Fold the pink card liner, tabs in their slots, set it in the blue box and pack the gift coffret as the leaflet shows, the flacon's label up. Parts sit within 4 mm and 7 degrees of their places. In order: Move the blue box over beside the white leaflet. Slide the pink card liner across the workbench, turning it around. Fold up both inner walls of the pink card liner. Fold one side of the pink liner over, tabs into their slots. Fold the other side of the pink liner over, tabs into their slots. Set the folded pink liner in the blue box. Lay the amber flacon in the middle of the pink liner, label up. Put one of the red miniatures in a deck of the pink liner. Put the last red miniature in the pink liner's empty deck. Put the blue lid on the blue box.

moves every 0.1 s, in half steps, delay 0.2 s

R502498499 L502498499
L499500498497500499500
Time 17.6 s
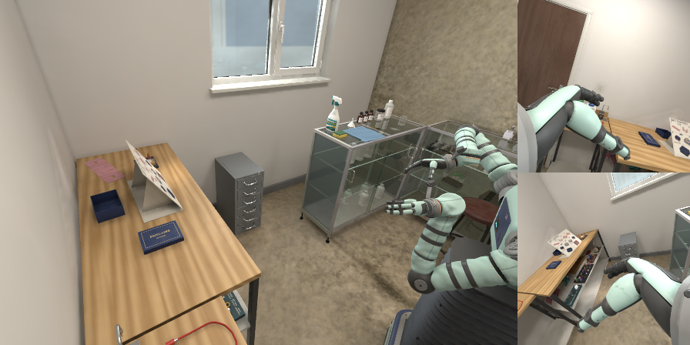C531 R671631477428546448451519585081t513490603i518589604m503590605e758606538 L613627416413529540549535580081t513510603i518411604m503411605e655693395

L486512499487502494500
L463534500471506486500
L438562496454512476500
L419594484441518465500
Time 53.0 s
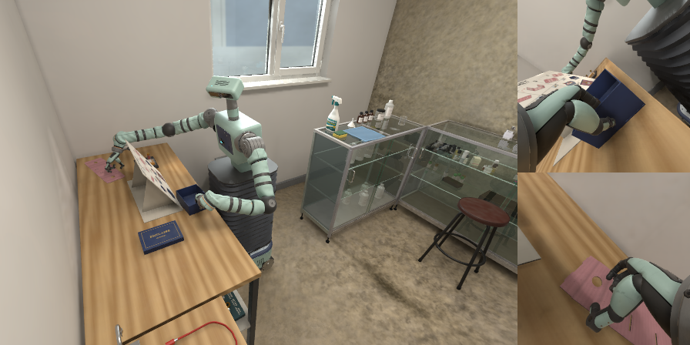C531 R290709584518598488436502423032t513509591i513569591m505536562e359662644 L433707504480595525557532424000t514468604i515458605m505458604e519693496

hold
hold
Li498513494
R504496500
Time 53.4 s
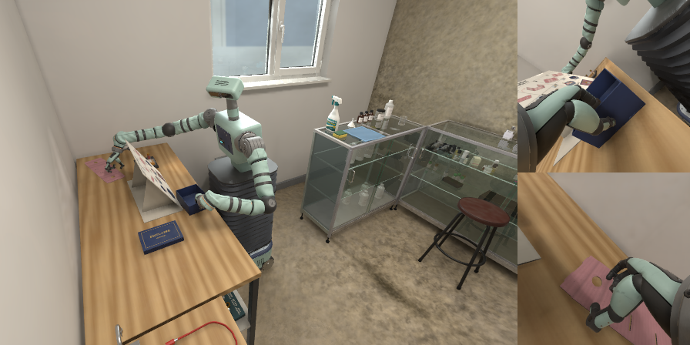C531 R290709584518598488436502423032t513509591i513569591m505536562e359662644 L433707504480595524557532424000t515468604i518458605m505458604e519693496

hold
Li496512495
hold
hold
Li494509496 E498500
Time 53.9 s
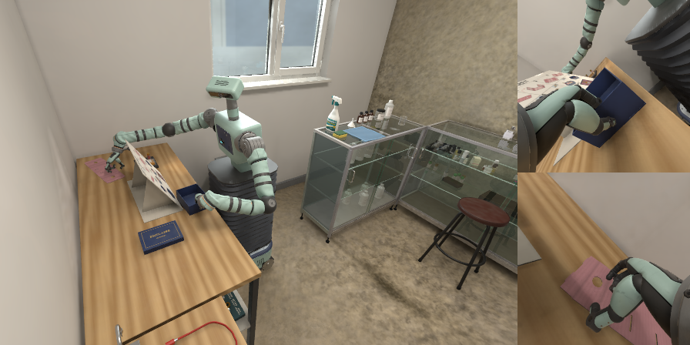C531 R290709583518598488436502423032t513509591i513569591m505536562e359662644 L433707504480595524557532424000t516468604i522459605m505458604e519693496

E483500
Li495510495m499508496 E454500
Li497513493 E420500
E391500
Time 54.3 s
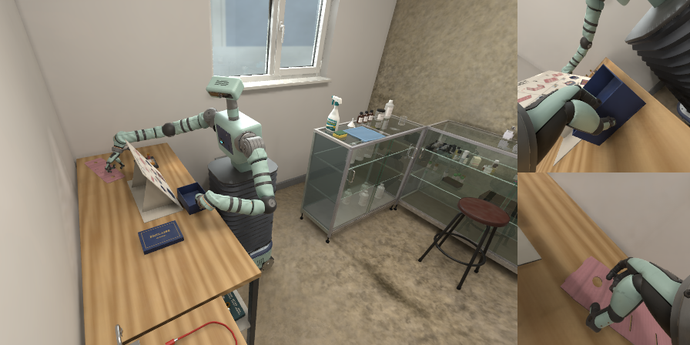C531 R290709584518598488436502423032t513509591i513569591m505536562e359662644 L433707504480595525557532424000t515467604i518458606m506457604e519693496

E373500
L503498500i496513494m498510494 E370500
E381500
E407500
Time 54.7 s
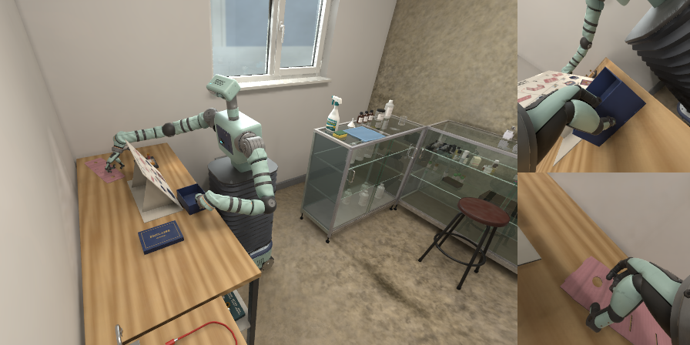C531 R290709583518598488436502423032t513509591i513569591m505536562e359662644 L433708504480595525557532424000t516467604i521458605m506457605e519693496

Li495511495m498510495 E442500
hold
hold
hold
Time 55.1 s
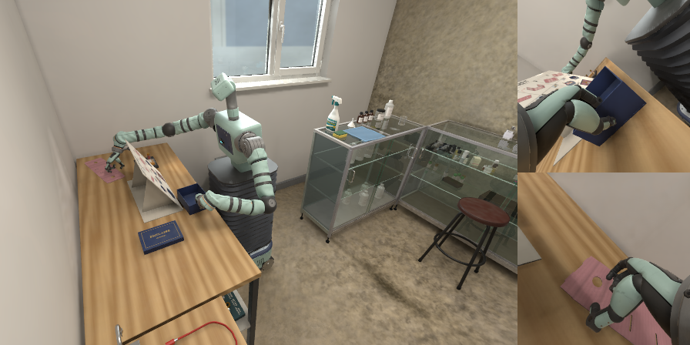C531 R290709583518598488436502423032t513509591i513569591m505536562e359662644 L433707504480595525557532424000t516467604i522458605m506457605e519693496

hold
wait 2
Lt502483493i495510496m498509495
Lt501493498i498504499m499503499
Lt500501500i501500500m500499500
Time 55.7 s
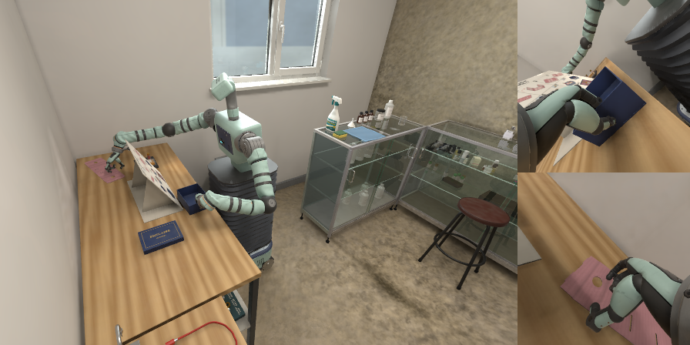C531 R290709583518598488436502423032t513509591i513569591m505536562e359662644 L433707504480595525557532424000t516467604i521458605m506457605e519693496

Li502499500
Lt501501499i502496500m501498499
Lt501501500i501497500m501497500
Lt500504500i501491500m501493501
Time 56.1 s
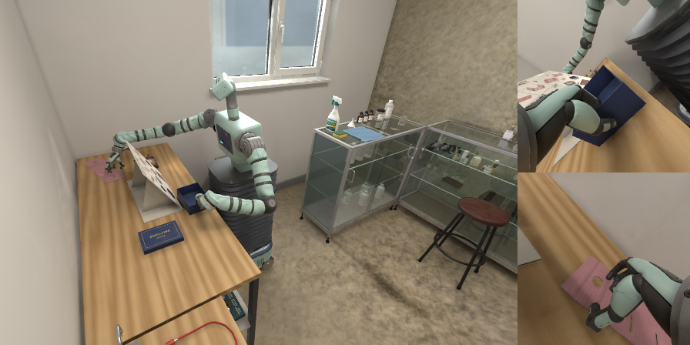C531 R290709583518598488436502423032t513509591i513569591m505536562e359662644 L433707504480595525557532424001t516470604i521457606m506456605e519693496

Lt498511500i499483498m499488501
Lt497515500i497480497m499486500
Lt498509500i497487499m498490500
Lt498503500i497496500m498494500
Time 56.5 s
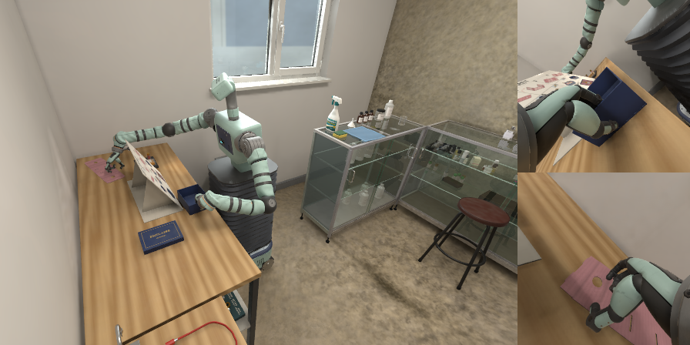C531 R290709583518598488436502423032t513509591i513569591m505536562e359662644 L433708504480595525557532425022t514479604i521443605m506445606e519693496

Li498501501m498498500
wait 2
Li500501500
R508510499
R516524498500500502500 L502494502
